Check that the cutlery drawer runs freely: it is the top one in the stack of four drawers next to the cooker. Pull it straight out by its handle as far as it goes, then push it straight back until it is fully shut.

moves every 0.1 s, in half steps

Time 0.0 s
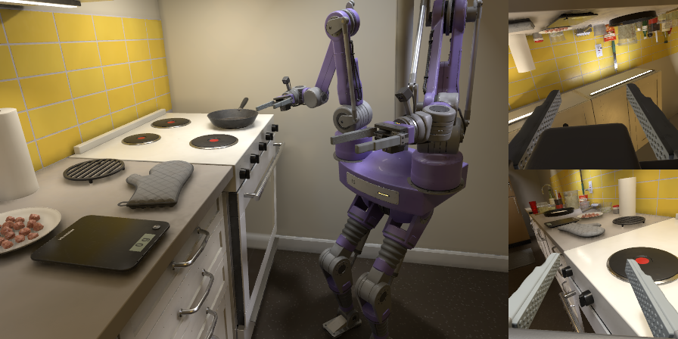C521 R507568588436507424426521564080e578494581 L544556420406507466534493406080e638493515

hold
L492508502494504498500
L476520503486510495494
L458534505477516492500
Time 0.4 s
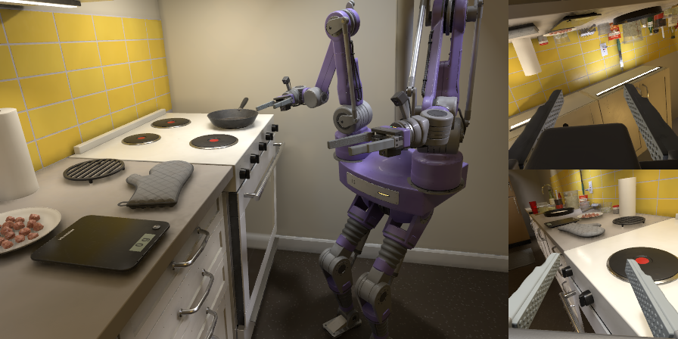C521 R507568588436507424426521564080e578494581 L540559420405507470529485405074e636493511

L444546508467520488495
L433556510460526485500
L427562511456528483495
L424566512455530481500
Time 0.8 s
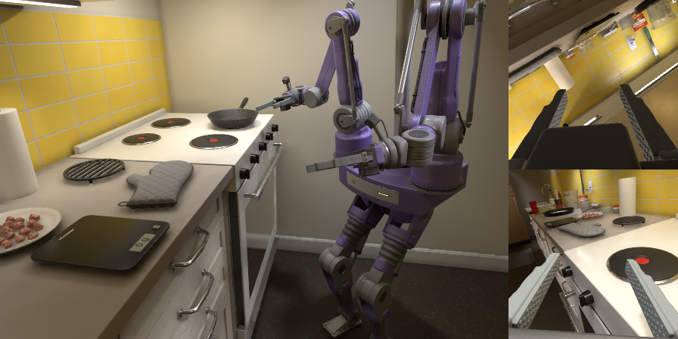C521 R507568588436507424426521564080e578494581 L526571423402511485508455411064e625495493

L424566512455530481495
L427566511455530481500
L426568513455530481496
L426568513455530484500
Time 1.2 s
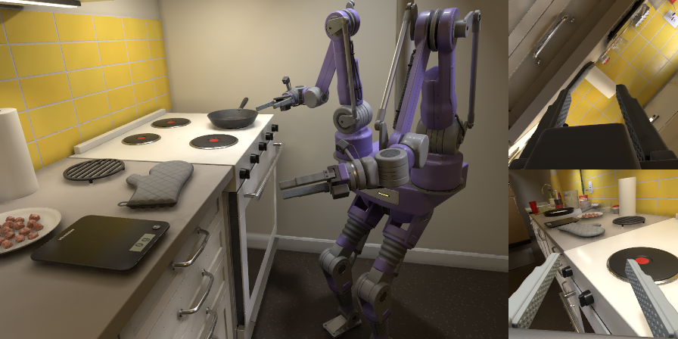C521 R507568588436507424426521564080e578494581 L509586425402521502483428433055e613502480

L427568511455530484495
L428568510455530481500
L429568512455530481495
L431570514453530483500
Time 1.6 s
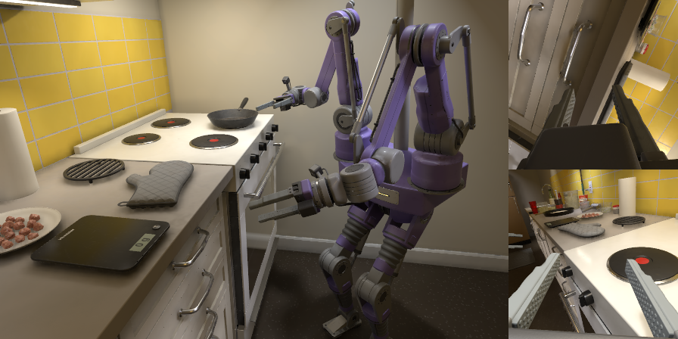C521 R507568588436507424426521564080e578494581 L494601428408536514461414467045e602510472

L430570511453528483497
L436564510458526484500
L446556509464524485500
L458544508472518488500
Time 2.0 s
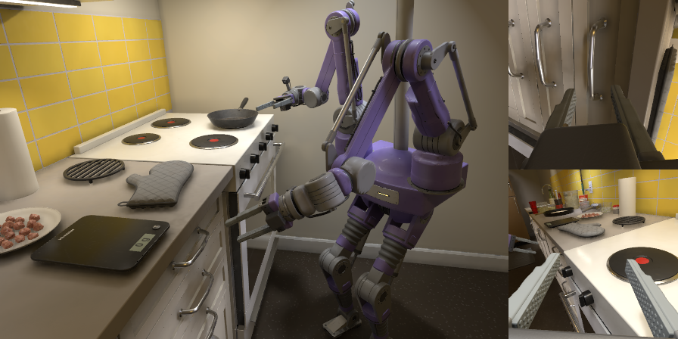C521 R507568588436507424426521564080e578494581 L480614430416551518449414502042e593519469

L469532506478512493500
L482518505486508495500
L493506503495504497497
L500500500500500500497
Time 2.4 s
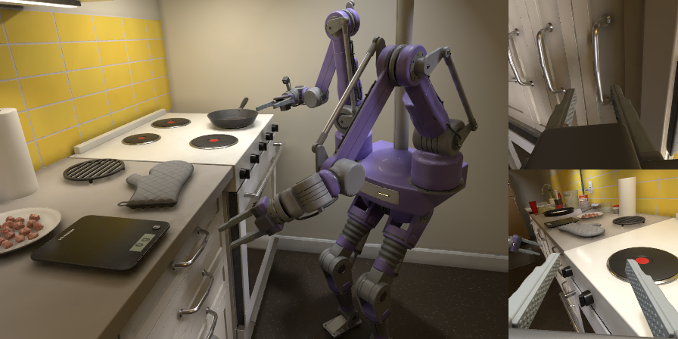C521 R507568588436507424426521564080e578494581 L477618431418555518446416512041e589521468

hold
L500500500500500500500
hold
hold
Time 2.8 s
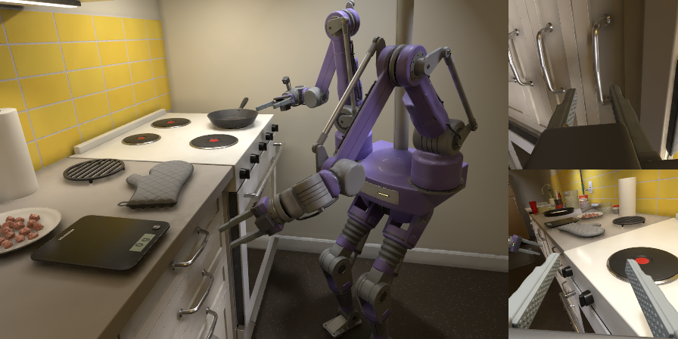C521 R507568588436507424426521564080e578494581 L477618431418555518447416512039e589521468

L497502501500500500491
L479510503
L458520508
L441532513
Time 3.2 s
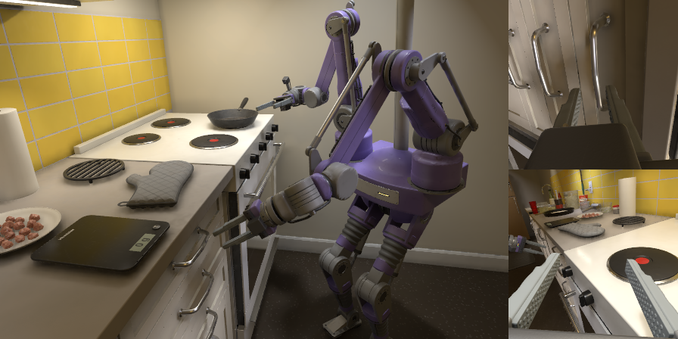C521 R507568588436507424426521564080e578494581 L471621432418555518447416512030e587524468

L432538515
L439534512
L453528509
L467522506
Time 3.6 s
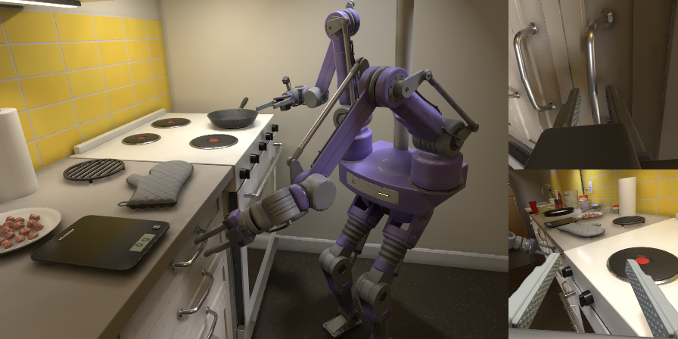C521 R507568588436507424426521564080e578494581 L459628434418555518447416512030e579534467

L478514504
L489506502
L497502501
hold
L500500500500500500470
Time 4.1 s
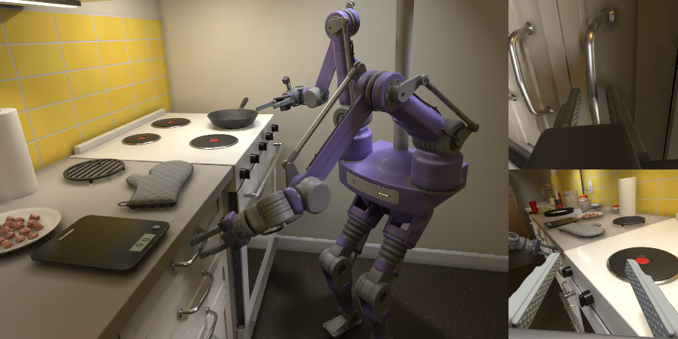C521 R507568588436507424426521564080e578494581 L457629435418555518447416512030e577536467

L500500500
hold
hold
hold
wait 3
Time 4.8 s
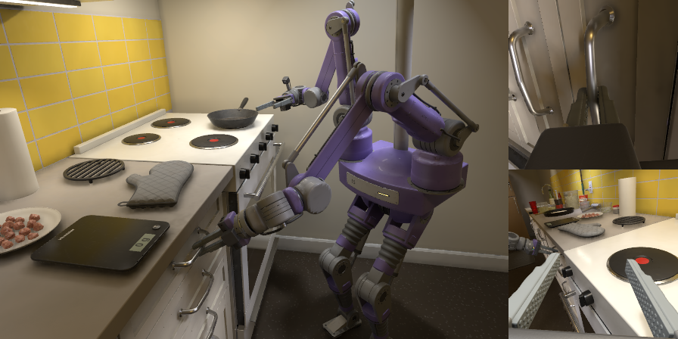C521 R507568588436507424426521564080e578494581 L457629435418555518447416512011e577536467

L514500497
L529500493
L551500489
L579500483
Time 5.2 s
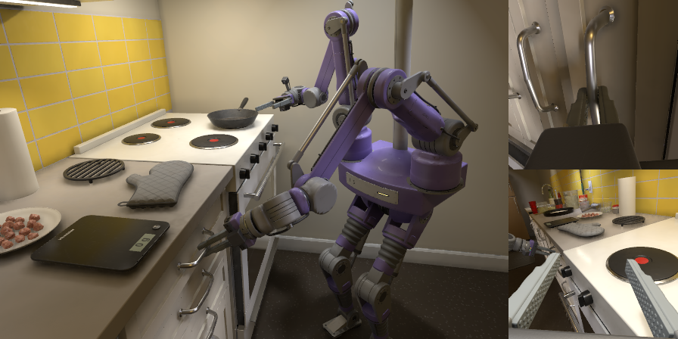C521 R506569588436507424426521564080e578494581 L460629434418554518447416512011e579534467

L599500478
L605500477
L602500477
L602500477
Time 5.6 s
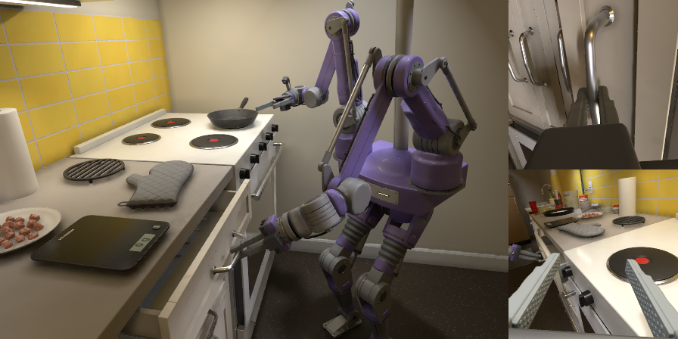C521 R507568588436507424426521564080e578494581 L481629430418554518447416512011e587527464

L605500477
L605500477
L602500477
L599500478
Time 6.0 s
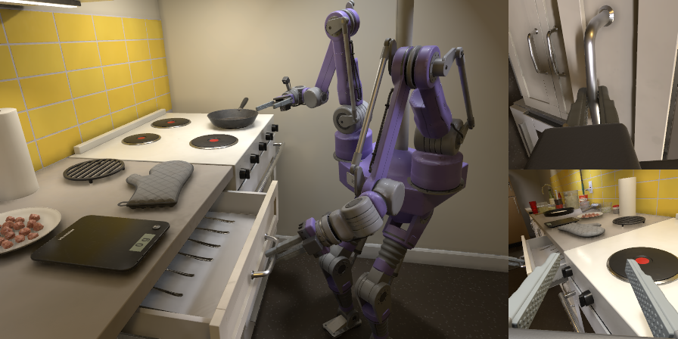C521 R507568588436507424426521564080e578494581 L506629424418554518447416512011e595522461

L601500479
L602500477
L602500477
L599500478
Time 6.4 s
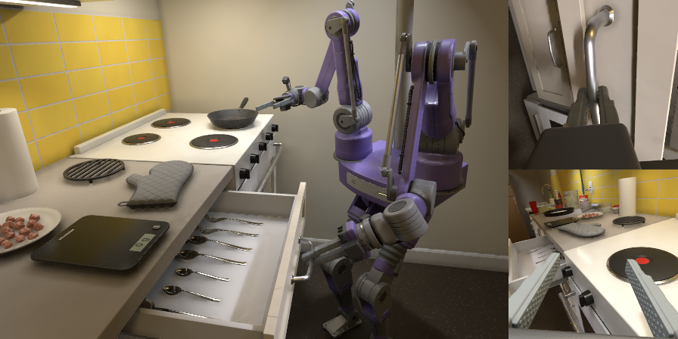C521 R507568588436507424426521564080e578494581 L525629420418554519447416512011e603519457

L599500478
L599500478
L602500477
L599500478
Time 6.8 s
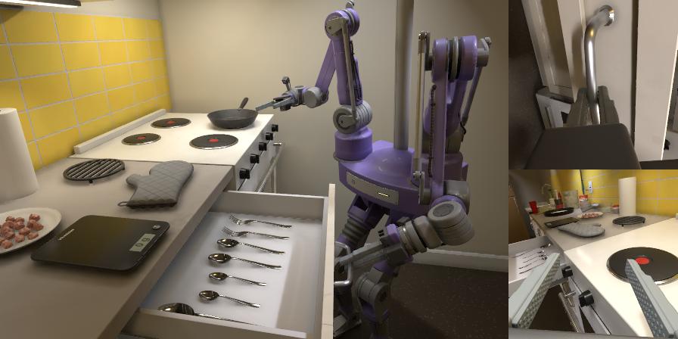C521 R507568588436507424426521564080e578494581 L547629415418554519447416512011e612518453

L593500481
L582500483
L569500484
L557500488
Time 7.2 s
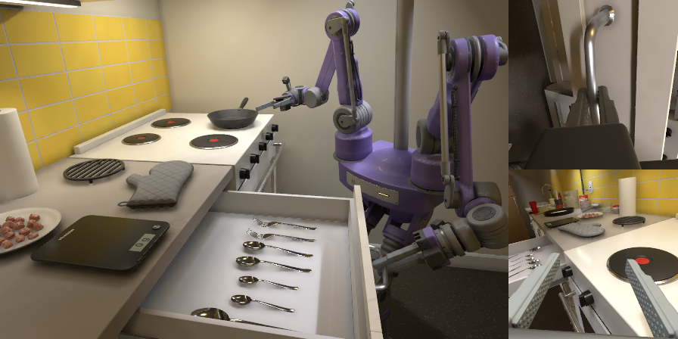C521 R507568588436507424426521564080e578494581 L565629411418554519447416512011e620518450

L546500490
L537500491
L531500494
L525500495
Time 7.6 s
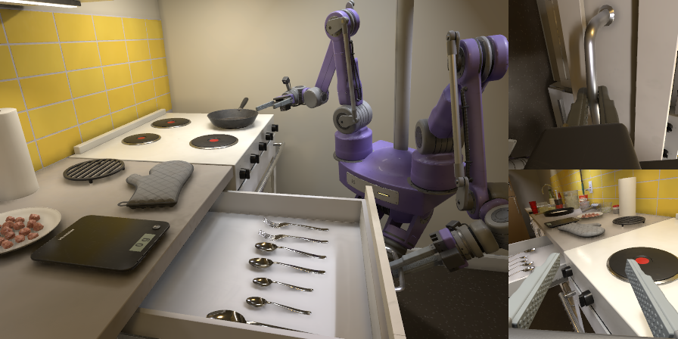C521 R507568588436507424426521564080e578494581 L574629409418554519447416512011e624518448

L522500496
L519500496
L521500495
hold
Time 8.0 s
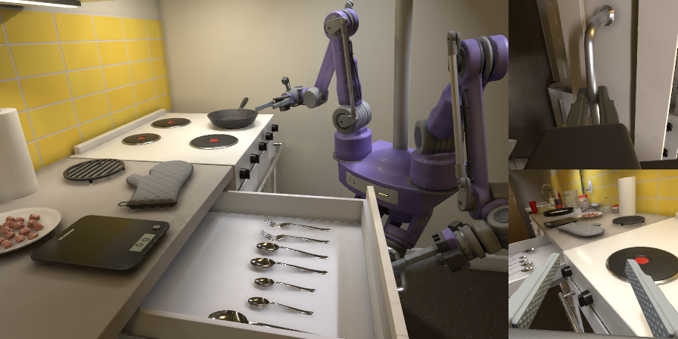C521 R506569588436507424426521564080e578494581 L574629409418554519447416512011e625518448

hold
hold
L503500499
L483500503
L452500511
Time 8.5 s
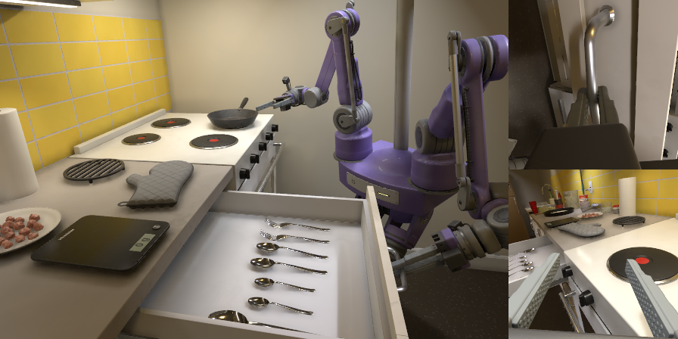C521 R507568588436507424426521564080e578494581 L574629409418554518447416512011e624518449

L417500519
L395500523
L389500524
L392500524
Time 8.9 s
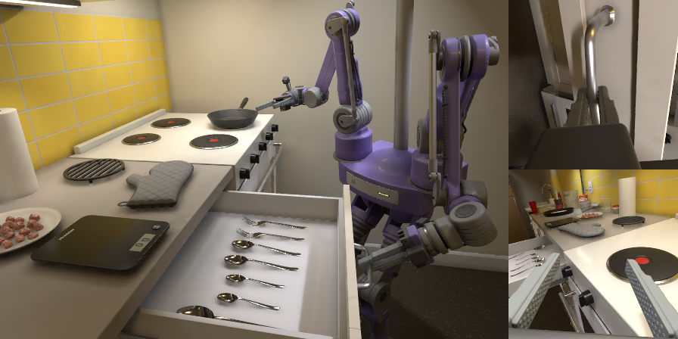C521 R507568588436507424426521564080e578494581 L554629413418555518446416511011e615517452

L395500523
L392500524
L392500524
L393500522
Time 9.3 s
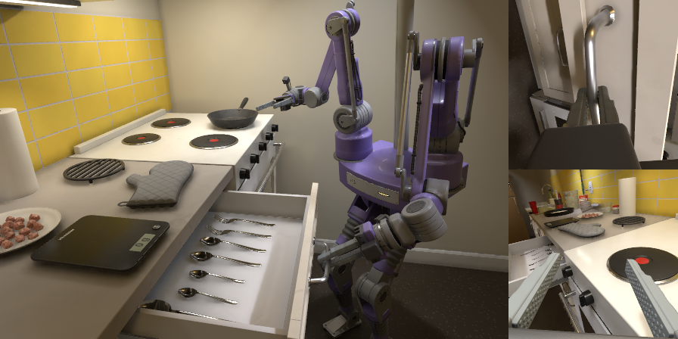C521 R507568588436507424426521564080e578494581 L532629419418555518446416511011e606518457

L396500522
L396500522
L396500522
L393500522
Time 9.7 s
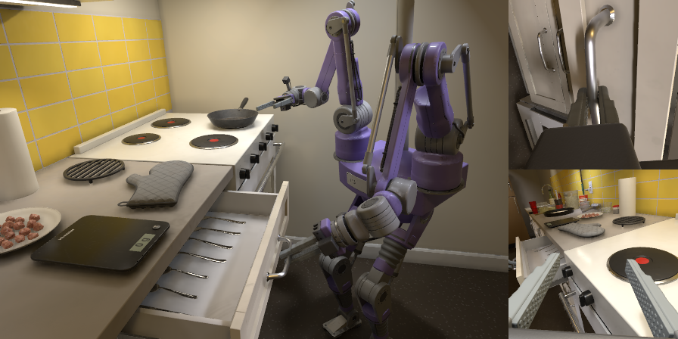C521 R507568588436507424426521564080e578494581 L509629424418555518446417511011e597521461

L396500522
L396500522
L396500522
L396500522
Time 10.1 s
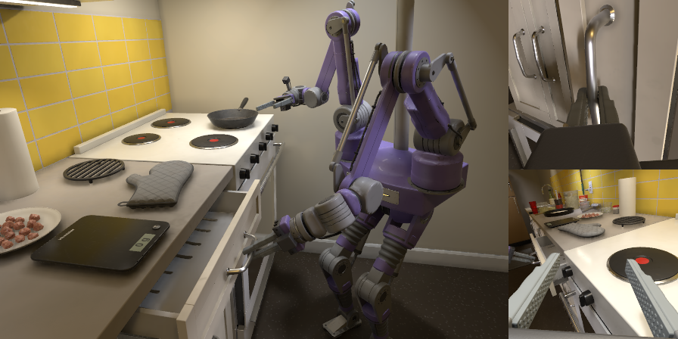C521 R507568588436507424426521564080e578494581 L487629429419555518446417511011e589526464

L397500520
L407500519
L419500516
L436500512
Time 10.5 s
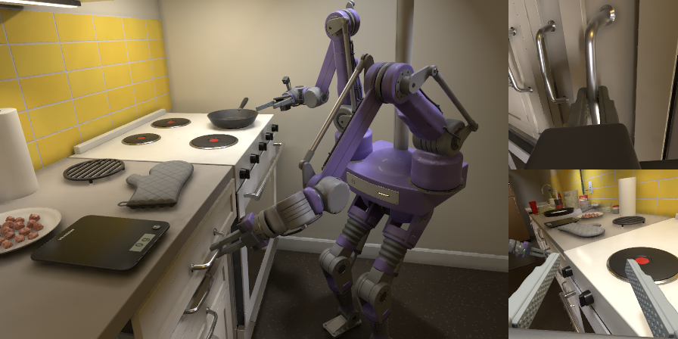C521 R507568588436507424426521564080e578494581 L467629433419555518446417511011e581532466

L450500510
L462500506
L471500504
L482500502
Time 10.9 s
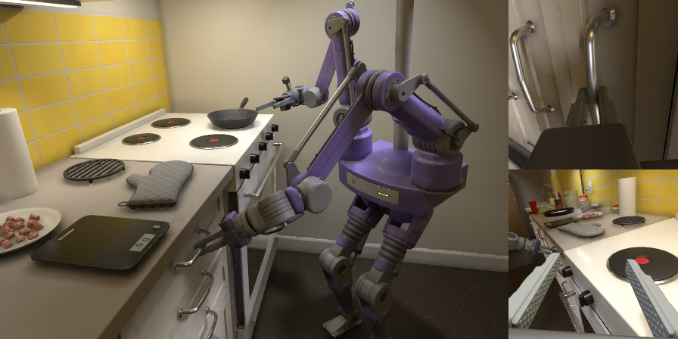C521 R507568588436507424426521564080e578494581 L457629435419555518446417511012e577536467

L490500501
hold
hold
hold
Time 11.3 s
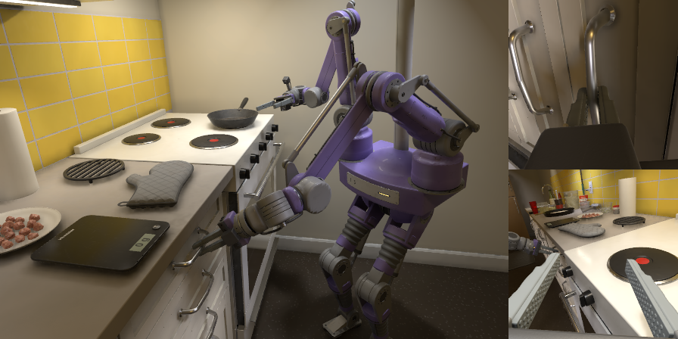C521 R507568588436507424426521564080e578494581 L457629435419555518446417511011e577536467

hold
L490500501499500502519
hold
hold
hold
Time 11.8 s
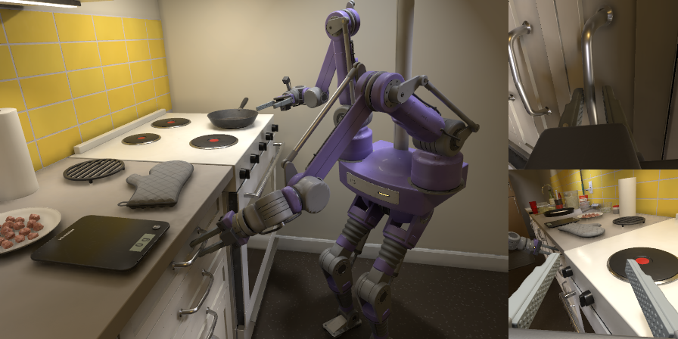C521 R507568588436507424426521564080e578494581 L455629435418555518446416512029e577537467

hold
hold
L504498498
L512492496
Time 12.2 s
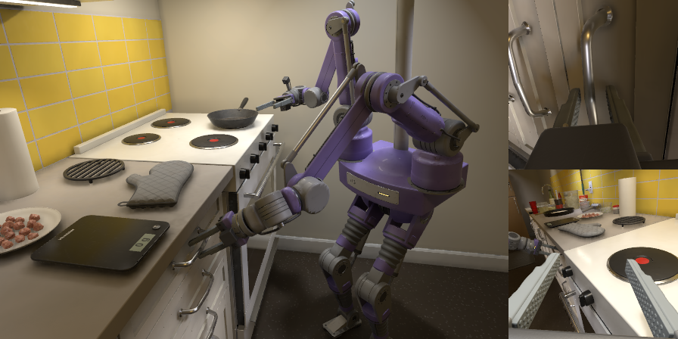C521 R507568588436507424426521564080e578494581 L456629435418555518447416512030e577537467

L526484493
L544474491
L558468489500500500540
L568464485500500500540
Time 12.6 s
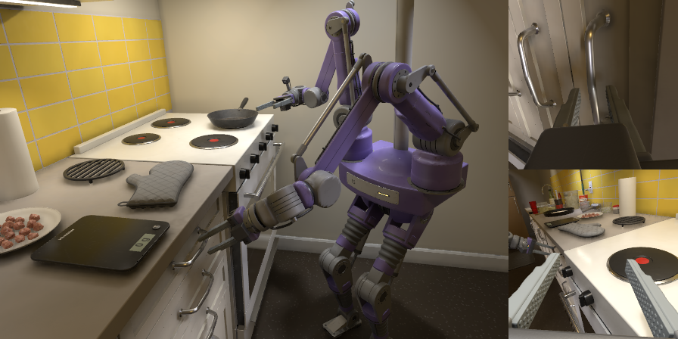C521 R507568588436507424426521564080e578494581 L464624433418555518447416512030e582530468

L574462483500500500540
L579462483500502500540
L579464483501500498530
L571470485
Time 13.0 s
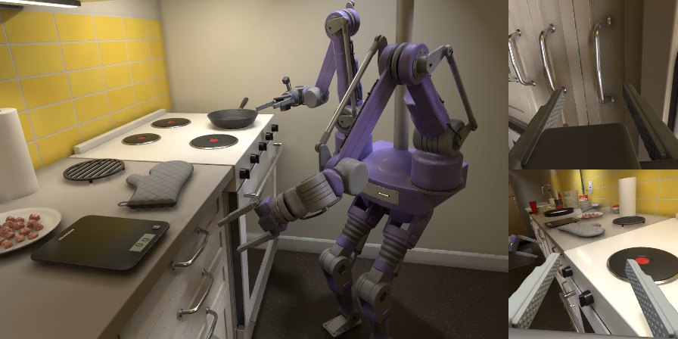C521 R507568588436507424426521564080e578494581 L481616430418555518446416512079e592519469

L559476487500500500500
L546484490
L532490492
L515494496
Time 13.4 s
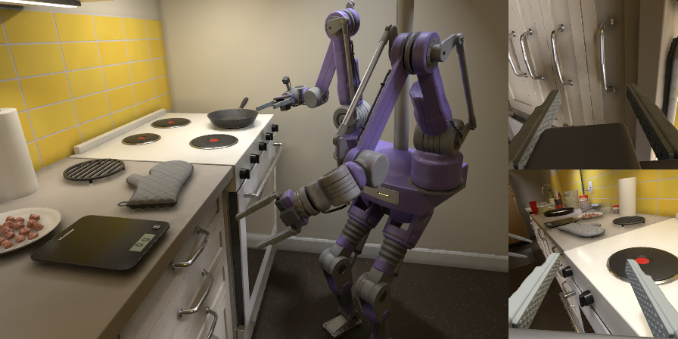C521 R507568588436507424426521564080e578494581 L492612428418555518447416512080e598514470

L504498498
hold
hold
hold
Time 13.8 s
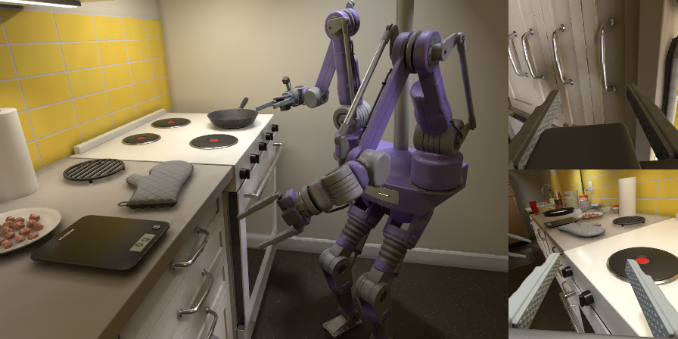C521 R507568588436507424426521564080e578494581 L492612427418555518446416512080e598514470

L500500500
hold
hold
hold
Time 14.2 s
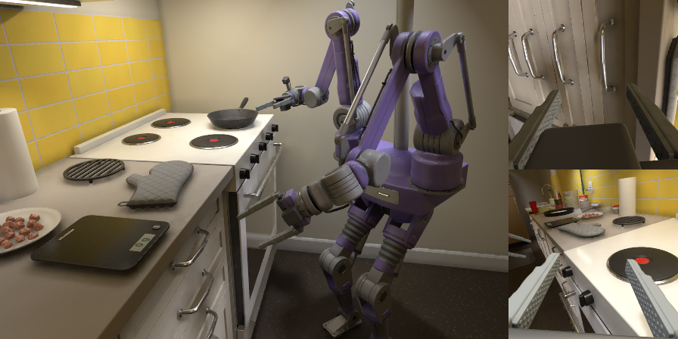C521 R507568588436507424426521564080e578494581 L492612427418555518446416512080e598514470

done
